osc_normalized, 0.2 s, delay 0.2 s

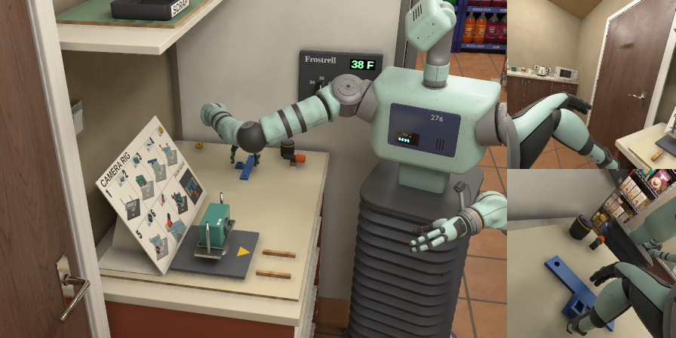R 49 -595 34, 0 0 -100, -33 95 0, 70, tips 13 -2 104, 17 80 105, 3 81 105. L 434 87 183, 26 -86 -45, -95 -16 -25, 81, tips 13 10 103, 18 -89 104, 3 -89 105. Base. Camera 1554 294 952, -76 -43 -48, -49 87 -1

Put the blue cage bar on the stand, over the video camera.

[-0.001, -0.001, -0.015, 0.000, 0.000, 0.000, -0.73, 0.000, 0.000, 0.000, 0.000, 0.000, 0.000, 0.000, 0.000, 0.000, 0.000, 0.000, 0.000, 0.000, 0.000, 0.000, -1.00, 0.000, 0.000, 0.000, 0.000, 0.000, 0.000, 0.000, 0.000, 0.000, 0.000, 0.000, 0.000]
